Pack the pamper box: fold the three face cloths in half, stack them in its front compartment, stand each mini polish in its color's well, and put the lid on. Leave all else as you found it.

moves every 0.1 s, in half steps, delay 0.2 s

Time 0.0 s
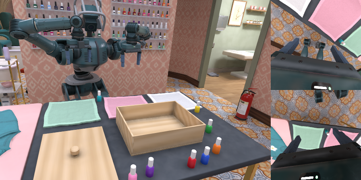C521 R423560502500600500577500564110e350518496 L497565520500600500423500436110e518520591

hold
B504499496
B514496485
B528492471
B542487458
B552484448
B557481441
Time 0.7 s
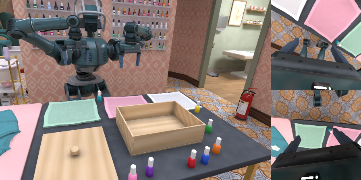C521 R421560495500600500580500559110e348518494 L495565508500600499420500440110e520520581

B559481438
B558481439
B552483446
B543486455
B531490467
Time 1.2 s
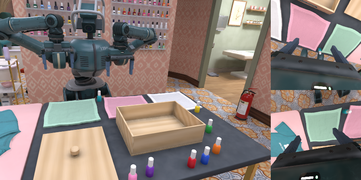C521 R407560465500600500591500541110e336518481 L483565463500600500409500459110e523520531

B517495482
hold
hold
hold
hold
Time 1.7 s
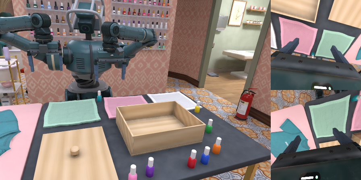C521 R400560455500600501594500534110e329518475 L475565446500600500406500466110e520520506

hold
hold
R499514496500514500460 L493512507500486500460
R496528493500530500460 L487524512500472500460
R495534491500536500460 L482530513500464500460
R496532493500536500460 L482530513500462500460
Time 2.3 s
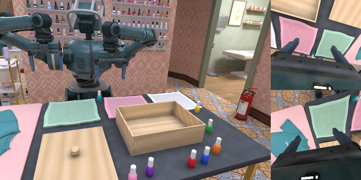C521 R400561455500600500595500531105e329519475 L475566447500600500407500463106e520520506

R498532491500536500463 L484528515500464500462
R498534491500536500500e496504501 L484528515500466500500
R498534491500536500500e496502501 L484528515500464500500
R496532493500536500500e496504501 L482530513500464500500
R495532491500536500500 L482528513500464500500
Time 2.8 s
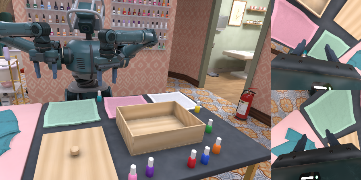C521 R399570453500600501600500498060e328521475 L470574451500600500424500435061e521521507

R496534490500536500500 L482530513500464500500
R496534490500536500500 L482528513500464500500
R498534491499536499500 L484528515500464500500e494492500
R496532493499536499500 L484528515500464500500e493490501
R496532493500536500500 L484528515500464500500
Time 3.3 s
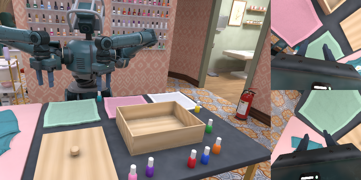C521 R398578451500600501594501466050e327523474 L466581455500600500449500414050e520521506

R498532491500536500500e498522489 L482530513500464500500
R498534491500536500500 L482528513500464500500
R495534491500536500500 L484530515500464500500
R495532491499536501500 L484528515499466501500
R498532491500536500500 L484528515499466501500
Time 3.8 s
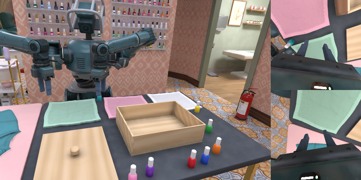C521 R398587449500600500578500437050e326527472 L461589459501600500479500402050e518519505

R498534491500536500500e498522491 L482528513500464500500
R498534491500536500500e499524490 L482530513500464500500
R496532490500536500500 L482530513500464500500
R498532491499536499500 L484528515500464500500
R496530493499532499500 L485526513500466500500
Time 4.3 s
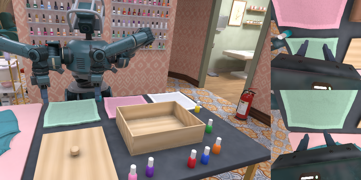C521 R397596446500600500553501415050e326531470 L457596462500600500511500401050e515519504

R496520496500520500500 L491518508500478500500
hold
hold
Re499506499
hold
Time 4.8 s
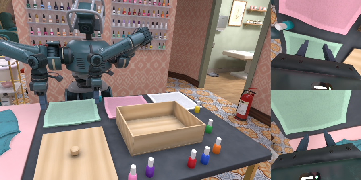C521 R396602445500600500533500406050e326533469 L454602465500600500534500406050e512519503

hold
R504516504 L494516500
R508532509 L489530499
R511540509 L489540499
R510538508 L490536498e485512487
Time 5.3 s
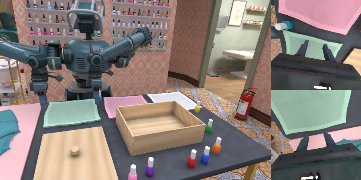C521 R396602445500600500533500406050e326534469 L454603465500600500533500406050e512519502

R505528506e502520490 L493530501e486508491
R501522501e497524494 L497522500
R500516500 L500516500
R500514500 L500514500
R500510500 L500510500
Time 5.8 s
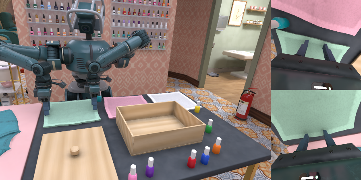C521 R398611447500600500533500406050e328538466 L451611465500600500533500406050e509522499

hold
hold
hold
R500504500 L500502500
L500506500
R500506500
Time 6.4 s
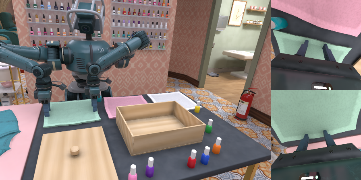C521 R398613447500600500533500406050e328539466 L452613465500600500533500406050e509524499

hold
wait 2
R500504500500500500490 L500502500500500500490
R500504500500500500490 L500502500500500500490
R500504500500500500490 L500502500500500500490
R500504500500500500490 L500502500500500500490
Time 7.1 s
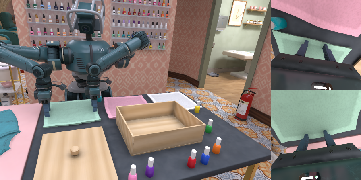C521 R398613447500600500533500406046e328539466 L451614465500600500533500406047e509524499

hold
hold
hold
hold
R500504500500500500490 L500504497500500500490
R500504500500500500490 L500504497500500500490
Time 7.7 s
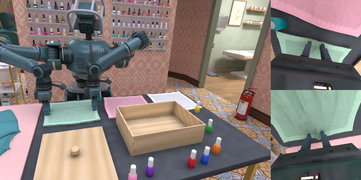C521 R398613447500600500533500406032e328539466 L451614465500600500533500406030e509524499

R499504499500500500494 L500504500500500500495
hold
hold
R500504500500500500491 L501504499500500500491
R500504500500500500491 L501504499500500500491
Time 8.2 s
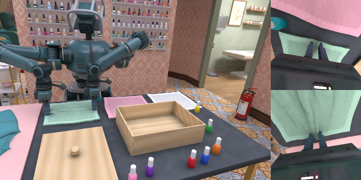C521 R398613447500600500533500406018e328539466 L451614465500600500533500406017e509524499

R499504501501500501495 L500504500501500499495
R499504501501502501495
hold
R500506500500500500500
hold
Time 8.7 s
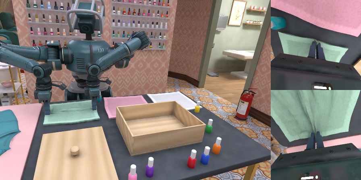C521 R398613447500600500533500406006e328539466 L451614465500600500533500406004e508524498

hold
R500484494 L501482499
R502462490 L503458494
R503448486500500500490 L506446489
R505446485 L505448487
R507452480496500498500 L508452482496500498500
R508456476493500498500 L508456479493500498500
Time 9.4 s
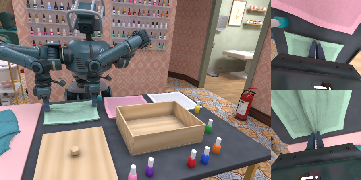C521 R399607445500600500533500406006e328537466 L452607464500600500533500406004e510522500

R508460473492500497500 L510458475492500497500
R510460472490500498500 L510460472492500497500
R508462471490500498500e507480502 L510460472490500495500e494478511
R510462469490500498500 L511462471490500495500e494478511
R510462469490500495500 L511464471490500495500e495482510
